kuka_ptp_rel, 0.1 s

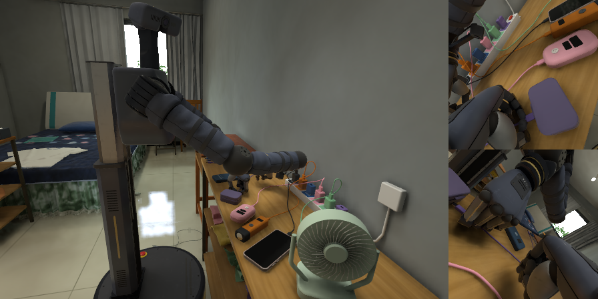R joints 54 18 -60 54 115 -91 -117, 508 -31 34, -9 47 -88, -71 59 39, 0, tips 21 44 80, 17 48 125, 7 44 74, -10 40 66, -21 35 61. L joints 51 9 -88 104 24 -81 64, 390 -109 1, -9 5 -99, -86 49 11, 0, tips 16 -38 107, 19 -52 108, 7 -45 63, -10 -43 56, -22 -42 51. Torso joints 680. Base. Camera 182 -942 442, 17 95 -28, 99 -17 3

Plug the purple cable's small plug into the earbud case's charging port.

L: PTP_REL {A1 0.09, A2 0.12, A3 0.00, A4 0.01, A5 0.14, A6 0.21, A7 -0.26}
L: GRIP(0.5)
